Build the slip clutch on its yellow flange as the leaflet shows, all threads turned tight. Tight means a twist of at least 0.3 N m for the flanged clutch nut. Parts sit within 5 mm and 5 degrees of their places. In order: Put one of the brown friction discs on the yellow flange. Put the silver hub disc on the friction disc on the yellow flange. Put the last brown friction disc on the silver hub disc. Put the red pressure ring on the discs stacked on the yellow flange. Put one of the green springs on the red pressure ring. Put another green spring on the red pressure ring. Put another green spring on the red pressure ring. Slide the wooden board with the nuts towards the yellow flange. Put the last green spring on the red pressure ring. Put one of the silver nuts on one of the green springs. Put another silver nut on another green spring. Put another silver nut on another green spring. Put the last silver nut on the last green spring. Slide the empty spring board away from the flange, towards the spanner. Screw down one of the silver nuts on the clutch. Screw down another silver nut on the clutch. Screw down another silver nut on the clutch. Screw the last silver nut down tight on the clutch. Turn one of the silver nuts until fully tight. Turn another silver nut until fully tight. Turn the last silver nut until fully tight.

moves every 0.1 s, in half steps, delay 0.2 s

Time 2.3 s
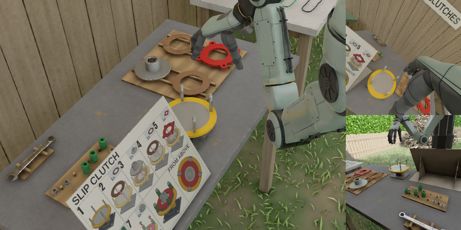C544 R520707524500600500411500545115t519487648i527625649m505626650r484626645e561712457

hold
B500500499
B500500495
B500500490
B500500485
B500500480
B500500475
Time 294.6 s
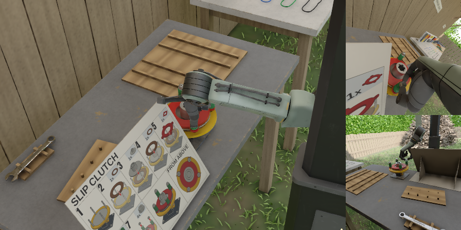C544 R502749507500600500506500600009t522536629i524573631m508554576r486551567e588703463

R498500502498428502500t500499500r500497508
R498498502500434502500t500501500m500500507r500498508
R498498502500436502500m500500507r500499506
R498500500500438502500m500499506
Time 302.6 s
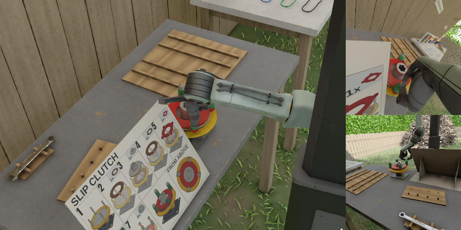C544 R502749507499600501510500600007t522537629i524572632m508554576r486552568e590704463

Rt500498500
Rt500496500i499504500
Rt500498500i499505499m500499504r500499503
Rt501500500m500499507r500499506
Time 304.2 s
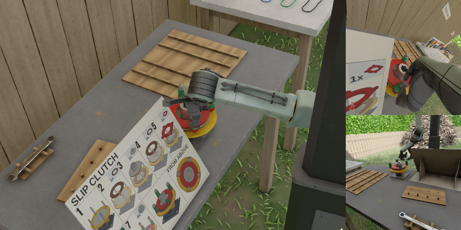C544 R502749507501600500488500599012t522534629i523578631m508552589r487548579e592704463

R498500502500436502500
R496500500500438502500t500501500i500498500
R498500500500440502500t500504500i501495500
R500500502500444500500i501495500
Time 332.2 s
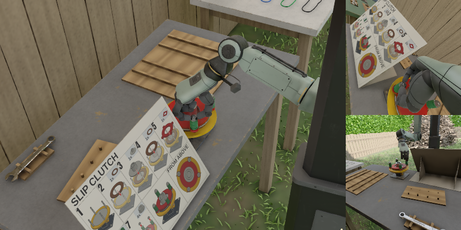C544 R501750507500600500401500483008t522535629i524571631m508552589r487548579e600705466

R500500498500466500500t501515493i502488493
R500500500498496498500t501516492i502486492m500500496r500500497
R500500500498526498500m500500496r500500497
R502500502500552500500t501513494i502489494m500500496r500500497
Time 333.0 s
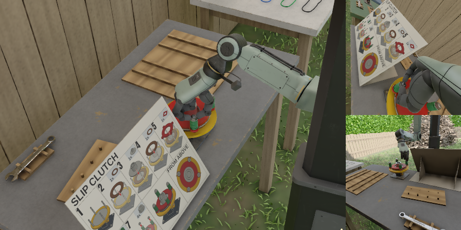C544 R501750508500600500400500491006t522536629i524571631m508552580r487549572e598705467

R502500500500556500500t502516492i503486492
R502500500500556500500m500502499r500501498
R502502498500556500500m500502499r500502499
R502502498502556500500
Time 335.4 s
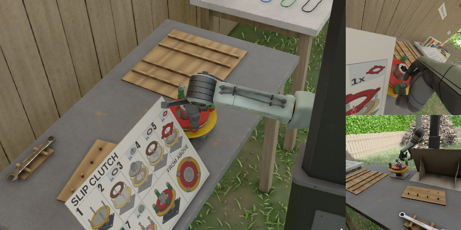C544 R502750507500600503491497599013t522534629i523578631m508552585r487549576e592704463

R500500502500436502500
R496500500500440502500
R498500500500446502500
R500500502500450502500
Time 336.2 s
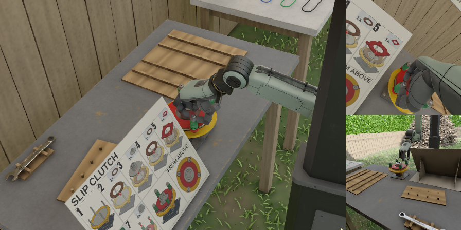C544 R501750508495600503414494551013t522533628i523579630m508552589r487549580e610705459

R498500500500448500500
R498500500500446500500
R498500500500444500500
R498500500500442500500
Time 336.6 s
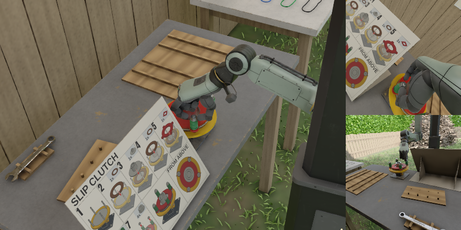C544 R501750508494600501401494514013t522533628i523579630m508552589r487549580e607705461

R500500500498436500500
R500500498498428498500
R498500498500422498500
R498500498500416498500
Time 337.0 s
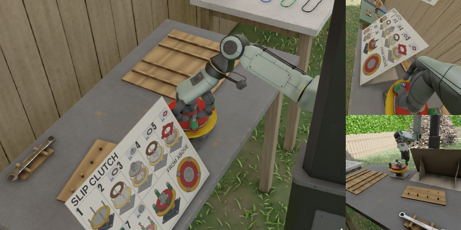C544 R501750507494600498406493468013t522533628i523579630m508552589r487549580e599705468

R500500498500416498500t500501500i500499500
R500498500498446498500t500505500i501495500
R500500500498480498500
R502500498i501495500
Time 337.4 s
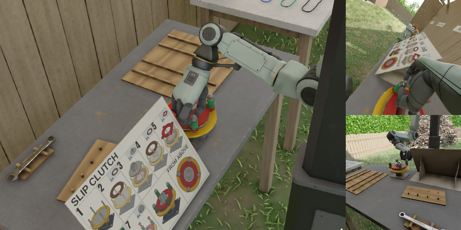C544 R500750507496600495440494420013t522534628i523579630m508552589r487549580e584700481

Rt500498500i500495500
Ri500495500
Ri500495500
Rt501509497i501493496m500500499r500500498
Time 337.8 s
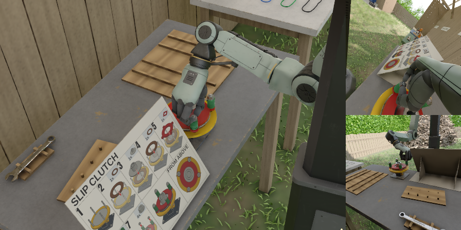C544 R501750507496600494444493418008t522536629i524572631m508552589r487549580e581699483

Rt502519491i503485490m500500496r500500496
Rt503527486i505479485
R500500500500506500500m500500496r500500496
R500500500500538500500t505527486i505477486m500500496r500500497
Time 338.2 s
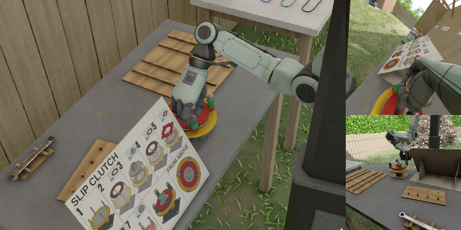C544 R500750507497600495443494418005t521537628i524570629m508552587r487549577e581699483

R500502500500572500500m500500496r500500497
R502502500500586500500m500500496r500500497
R502502500500584502500t505527484m500500496r500501497
R502502500500578502500
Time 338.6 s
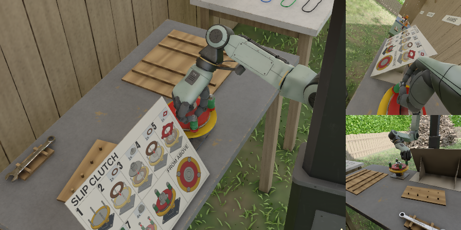C544 R500750507496600497418495443005t521537629i524569630m508552582r487549573e588702477

R502502500500570502500m500500497r500501497
R500502500500558502500
R500502498500544502500m500501498r500501498
R500502498500534502500
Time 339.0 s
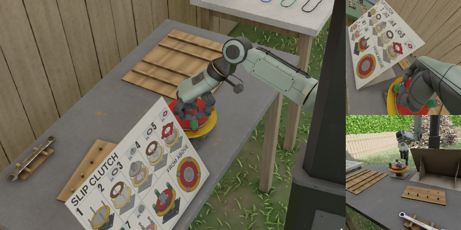C544 R501750508494600500400494496005t521537630i524569630m508552578r487550570e602705465

R500502498500532502500m500502499r500502499
R500502498500532500500
R500502498500532500500
R500502498500534502500
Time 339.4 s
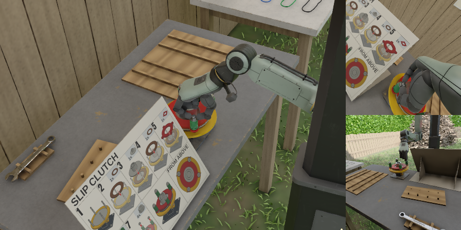C544 R501750508494600501403494523005t521537630i524569630m508554576r487551568e607705461

R500502498500534502500
R498502498500532500500
R498502498500532500500
R498502498502532500500
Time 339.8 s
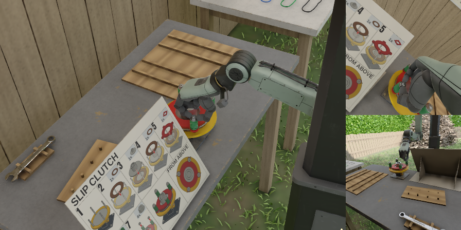C544 R501750508495600502411494546006t520537630i524569630m508554576r487552568e610705459

R498502498502534500500
R500502500500534502500
R500502500500534502500
R500502500500534500500
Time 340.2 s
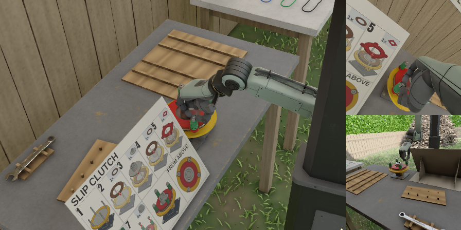C544 R502750508496600504425494566006t519537630i525570631m508554576r487552568e610705460

R500502500500534500500t508527483
R500504500500532500500
R500504500500532500500
R500504500500534500500
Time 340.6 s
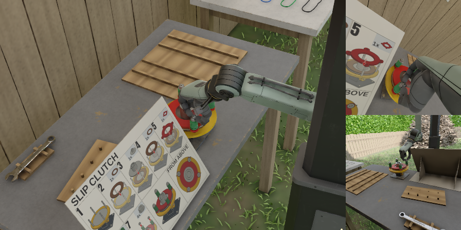C544 R502750508496600505443494582006t517537630i525570631m508554576r487552568e608705460

R500504500500534500500
R502504500500528500500t511527482i504477485
hold
R502504500500506498500
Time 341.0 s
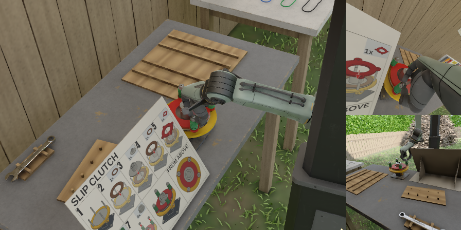C544 R502750508497600505463494593005t515538630i525570631m508554576r487552568e603705461

Rt513527482
hold
hold
R502504500500516500500
R502504500500530500500
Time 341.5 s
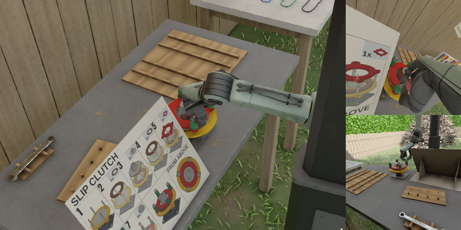C544 R502750508498600506466494594005t517538630i526570631m508554576r487552568e601705462

R502504500500534500500
R504504500500532500500
R504504500500526498500
R504504500500520498500t512526483i504477485
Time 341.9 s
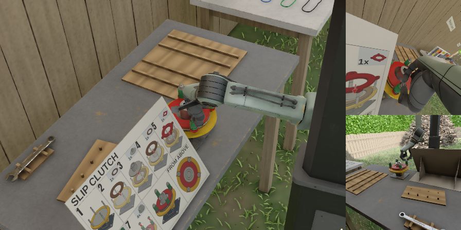C544 R502749508498600506482494598004t518539629i526570631m508554576r487552568e597705462

hold
hold
hold
R508506501500498498500t508520489i504482489
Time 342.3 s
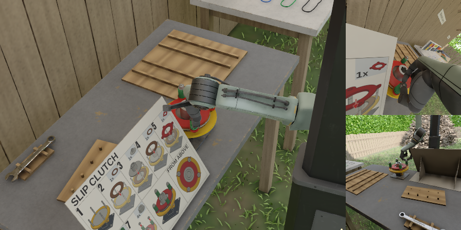C544 R501749507499600507494493600005t520539629i524570632m508554576r487552568e593704462

R508506501500492498500t503507497i501493497
R508506501498490500500t499500500i501500500
R508506501498488500500t499499500i500501500
R506506501500486498500t499499500
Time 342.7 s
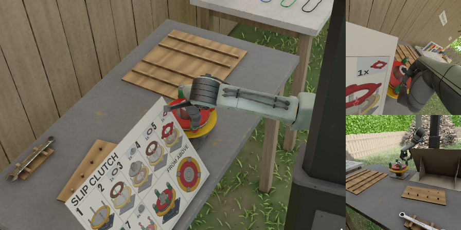C544 R501749507499600507490493599005t521539629i524570632m508554576r487552568e594704462

R504504502500482500500t500498500i500502500
R502502502500462500500t500497500i499503500
R500502502500442500500t501493500i499509499m500499504r500498503
R498500502500436502500t501495500m500498508r500499506
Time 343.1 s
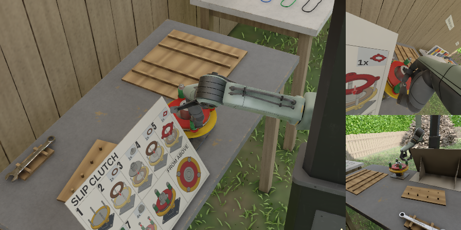C544 R502750508498600506479494598007t520537628i524572632m508554576r487552568e598705462

R500500502500440502500t501498500i499505499m500498509r500499506
R500500502500444502500t501502500i500500499m500499508r500499507
R498500500500448500500i500499500m499500506r500499505
R498500500500450500500i500499500r500498505
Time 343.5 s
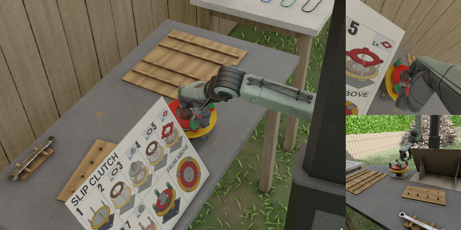C544 R502750508497600504438494579016t521531628i523580631m508552583r487551573e608705460

R498500502500450502500
R498500502500450502500m500500501
R498498500500450502500
R498498500500450500500
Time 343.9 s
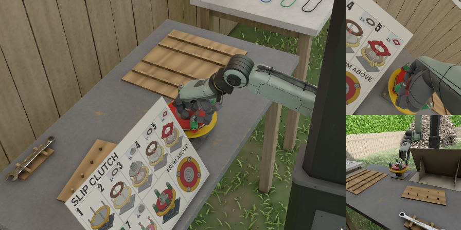C544 R501750508495600503413494548014t522533628i523579631m508552589r487548579e610705459

R498500500500448500500
R498502500498444500500
R498500500498440500500
R500500500500440500500t500501500i500498500
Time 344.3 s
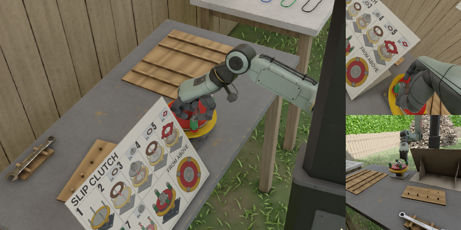C544 R501750508494600501401494511013t522534628i523579631m508552589r487548579e606705461

R500500500500462500500t500505500i501495500
Ri501495500
Ri501495500
R500500498500500498500t500498500i500495500
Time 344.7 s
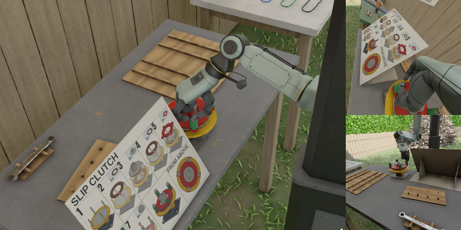C544 R500750508493600498404493473011t522535629i523578631m508552589r487548579e599705468

Ri500495500
R498500500i500495500
Rt501500500i500499500
Rt501510496i502491495m500500498r500500499
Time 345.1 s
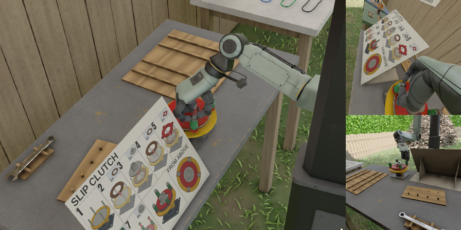C544 R501750507494600498404494472008t522535629i524572631m508552589r487548579e598704468

Rt502518492i503485490m500500496r500500496
R502500500500504500500t502515493i503487492
R500500500500520500500t502516492i503486492m500500496r500500496
R500500500500536500500t502518491i504484490m500500496r500500497
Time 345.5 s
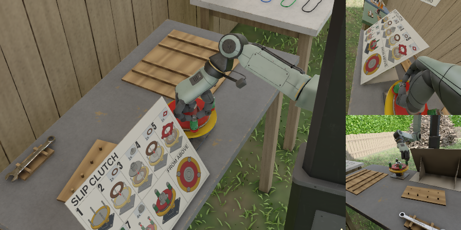C544 R501750507494600498404494472006t522536629i524569630m508552588r487548578e598704468

R502500498500538502500t502521489i503482488m500500496r500500497
R502500498500534502500t503523487i504480487m500500496r500500497
R500500500500532500500t505525486i505478486m500500496r500501497
R500502500500532500500m500500496r500501497
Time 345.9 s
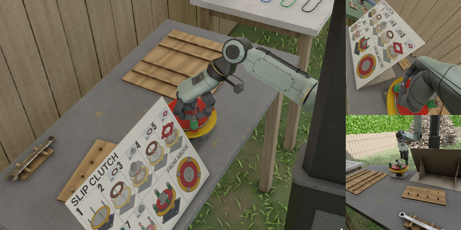C544 R501750508494600499400494493005t521537629i524569630m508552582r487548573e602705464

R500502498500532502500i504478485m500500497r500501497
R500502500500534502500t508525485m500501497
R500502502500534500500r500501498
R502502502500534500500
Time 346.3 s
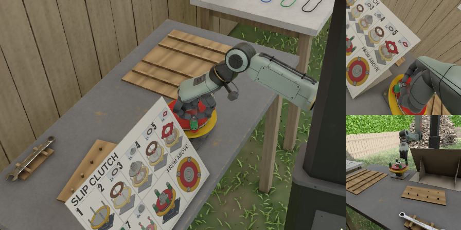C544 R501750508494600501402494517005t517537629i525570631m508552578r487549570e607705461

R502502502500534502500
R502502504500532502500t511525484m500501500r499502499
R502502504500524500500
R502502504500514500500
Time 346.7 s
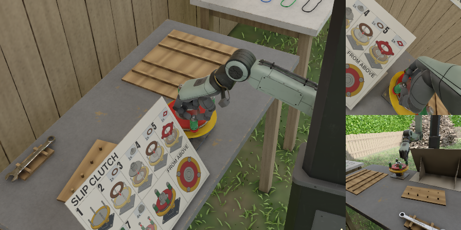C544 R501750507494600502409494540005t516537630i525570631m508553576r487550568e610705459

R502502504500508500500
hold
Rt512525483i504478485
hold
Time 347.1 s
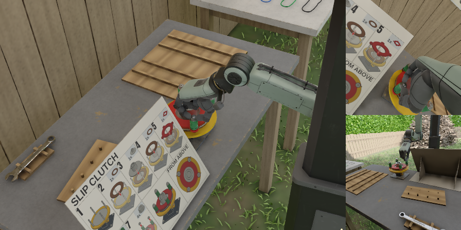C544 R501750507495600503414494550006t516537630i525570631m508554576r486552567e610705459

Rt510520488i503483490
R502502504500496500500t503507497i500494497
R503502506500490500500t500499500i500499500
R503504506500490500500i501500500
R503504506500488500500t499499500i501501500
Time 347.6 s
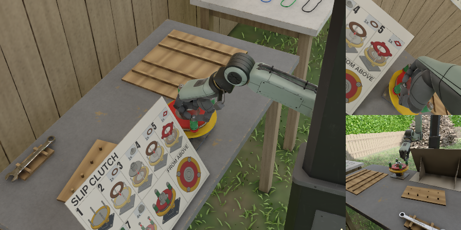C544 R501750507495600503412494547006t517537630i524570631m508554576r486552567e610705459

R502502502500486500500t499498500i500502500
R500502500500482500500t499496500i499504500
R498502500500468500500t501493500i498509500m500499504r500498504
R498500500500454500500t504497499m500500507r500499506
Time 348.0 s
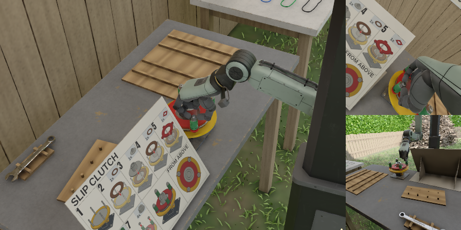C544 R501750508495600502408494538008t516536630i525572631m508554576r486552567e610705459

R498498500498448500500t505500499i499505499m500500507r500499506
R498500500498444500500m500500507r501499507
R498498500500440500500t503500500i500499500m500499508r501498508
R498498500500454500500t501503500i500496500m500499506
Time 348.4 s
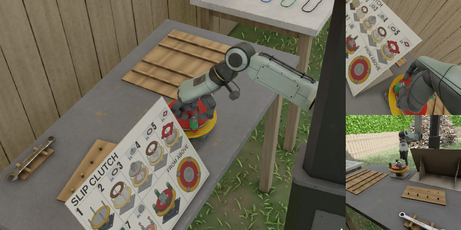C544 R501750508494600500400494504016t520532629i523580630m508554583r486551573e606705462

R500500502498480500500t501505500i500495500r500499503
R500500500i500495500
R500498500500500500500i500495500
Rt500498500i500495500
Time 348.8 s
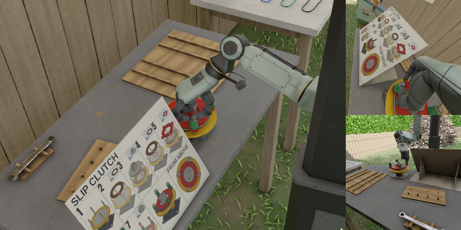C544 R501750508494600498403494477010t522535629i524576630m508553589r487549580e599705467

Ri500495500
Ri500495500
Rt501506498i501495498m500500499r500500499
R502500500t502516493i503488492m500500496r500500497
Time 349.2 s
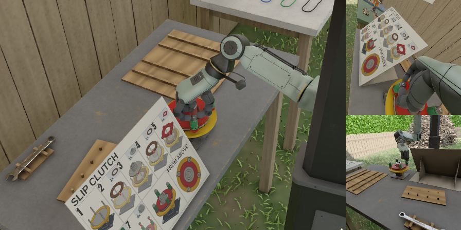C544 R500750508494600498403494477009t522534629i524571631m508553589r487549580e599705467

Rt502520491i503484489r500500496
R502500500500512500500m500500496
R502502498500530500500t502520490i502481487m500500496r500500497
R502500498500538500500t502523488i496481487m500500496r500500497
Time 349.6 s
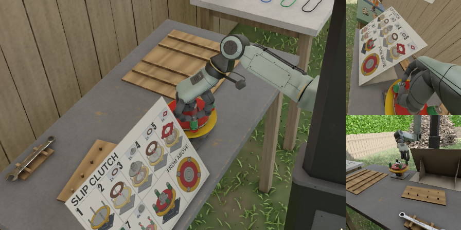C544 R501750508494600498403494479006t523536629i530569630m508553586r487549577e599705467

R500500500500536500500t505525486i498479485m500500496r500500497
R500502502500534500500m500500496r500500497
R500502502500532502500t508528484i505476485r500501497
R500502500500532502500m500500497r500501497
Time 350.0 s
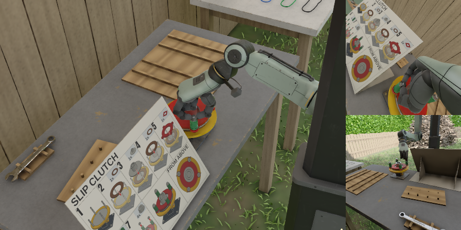C544 R501750508494600500400494505005t519537629i525569630m508553581r487549573e604705463

R500502500500534500500m500501497r500501497
R502504500500534500500
R502504502500534500500t511528482m500501498r500501498
R502504502500534500500
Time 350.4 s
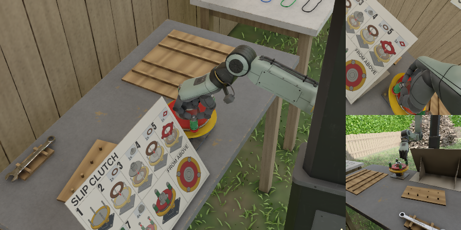C544 R501750508494600501404494529005t516537630i524569631m508553577r487550569e608705460

R504504502500534500500
R502504498500528502500t512528482r500501499
R500504496500518500500
R500504496500510500500
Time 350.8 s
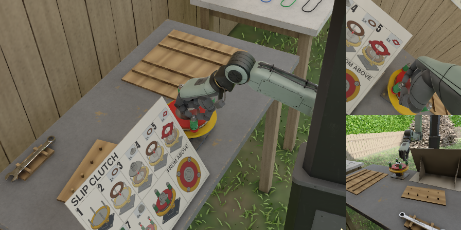C544 R501750508495600503414494550005t516538630i524569631m508554576r487551568e610705459

hold
hold
hold
R497504494500498500500t511527484i505478486
